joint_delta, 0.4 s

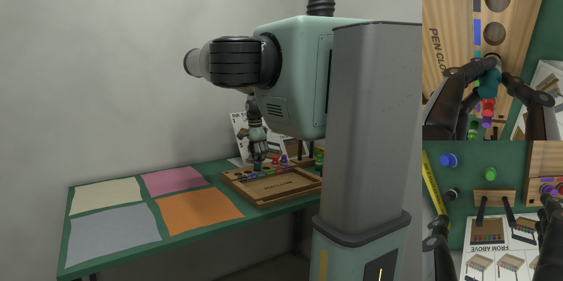R joints 124 72 -125 117 -84 8 41, 428 -409 221, 0 0 -100, -1 100 0, 126, tips 0 -75 145, 23 74 147, 0 74 147, -23 74 147. L joints 93 -4 -111 87 -66 6 0, 449 -98 100, -4 -5 -100, 100 -1 -4, 28, tips 0 20 144, 23 -3 146, 0 -26 147, -23 -2 145. Torso joints 784. Base. Camera -478 554 490, 88 -41 -26, -43 -90 -3

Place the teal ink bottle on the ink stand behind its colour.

Rt500500500i500500500m500500500r500500500 L490496492488505497493485t500488495i500503498m500517495r500502499 B500500500
